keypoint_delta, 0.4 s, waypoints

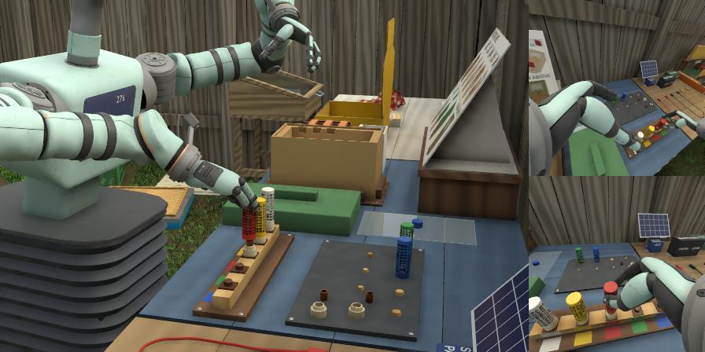R -28 376 1085, 48 74 47, 71 0 -71, 10, tips 13 23 104, 13 54 105, 5 37 55. L 44 165 1340, -37 62 -69, -92 -13 38, 81, tips 13 10 103, 18 -89 104, 3 -89 105. Base. Camera 1351, 0 29 96, 100 0 0

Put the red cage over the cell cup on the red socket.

R499514497509496497495497511t501507499i501492498m500500501 L500500500 B500500500
